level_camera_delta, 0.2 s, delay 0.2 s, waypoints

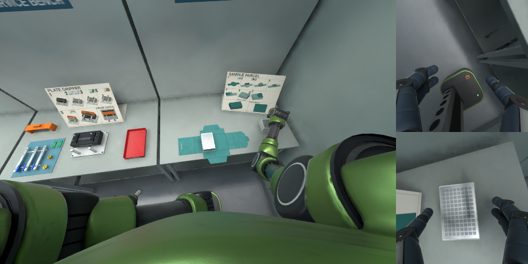R 561 814 547, 42 90 6, 1 7 -100, 110, tips 0 -64 145, 12 63 147, -12 63 147. L -346 804 26, -23 97 12, 47 0 88, 88, tips 0 53 145, 12 -52 147, -12 -52 146. Base. Camera 892, 0 87 50, 100 0 0

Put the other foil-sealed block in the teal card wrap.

R496516511500500500499t500500500i500500500m500500500 L499500500500500500499t500500500i500500500m500500500 B500500501
